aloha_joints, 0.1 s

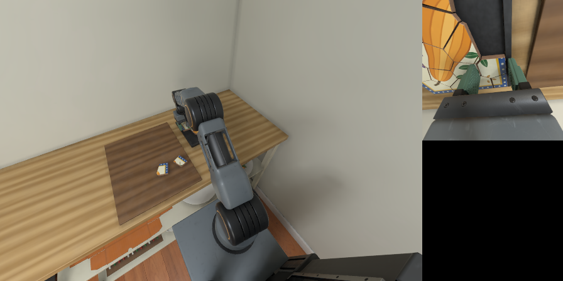R joints 6 49 71 1 60 -9, 627 -63 37, 0 1 -100, -3 100 1, 57. Torso joints 462. Base. Camera 7 127 646, 56 -33 -76, -51 -86 0
[0.113, 0.861, 1.236, 0.011, 1.042, -0.153, 0.60, 0.462, 0.000, 0.000, 0.000]

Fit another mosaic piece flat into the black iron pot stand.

[0.113, 0.851, 1.234, 0.011, 1.053, -0.153, 0.60, 0.463, 0.000, 0.000, 0.000]
